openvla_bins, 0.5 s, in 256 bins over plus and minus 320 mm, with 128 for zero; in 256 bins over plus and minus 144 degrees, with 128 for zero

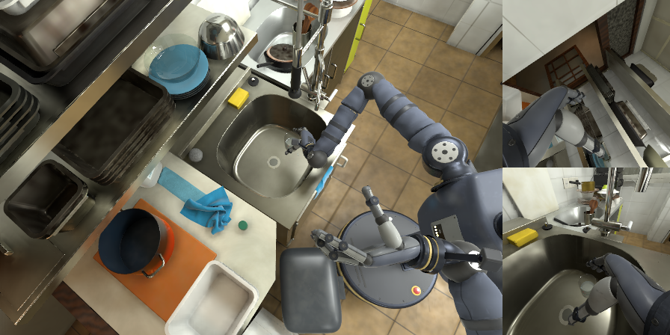R 178 -116 1279, -49 8 87, 38 -88 29, 96, tips 15 -12 123, 21 104 125, 4 107 126, -12 106 122, -28 101 104. L 163 81 511, -65 -74 17, 76 -62 19, 96, tips 15 12 123, 21 -106 124, 4 -106 125, -13 -107 122, -28 -104 102. Camera 2018, -10 -36 -93

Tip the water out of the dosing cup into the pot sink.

142 123 163 129 136 144 255 128 128 128 128 128 128 128 128 128 128 128 128 128 128 128 128 128 128 128 128 128 255 128 128 128 128 128 128 128 128 128 128 128 128 128 128 128
